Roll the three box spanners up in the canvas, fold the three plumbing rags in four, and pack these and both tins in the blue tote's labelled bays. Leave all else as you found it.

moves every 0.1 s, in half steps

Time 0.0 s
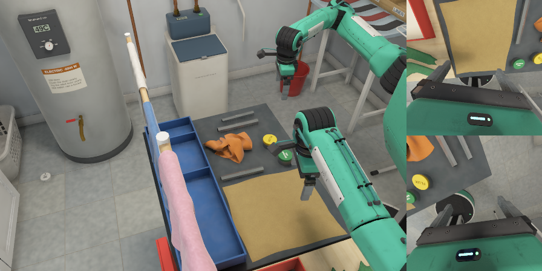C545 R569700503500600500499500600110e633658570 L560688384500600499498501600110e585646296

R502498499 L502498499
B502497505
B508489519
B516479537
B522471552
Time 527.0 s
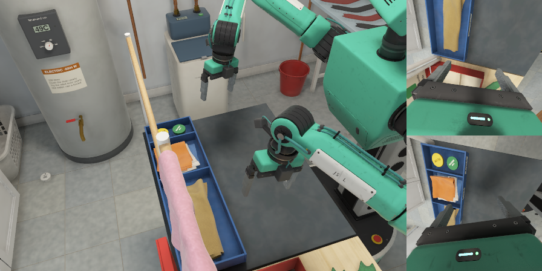C545 R506677470485598490579518559108e538618565 L534677369483598495594517529109e614644316

hold
hold
hold
hold
hold
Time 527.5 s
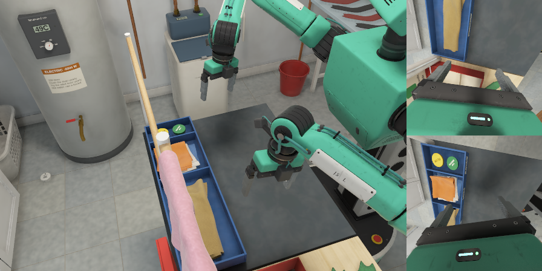C545 R506677470485598490579518559108e538618565 L534677369483598495594517529109e614644316

done
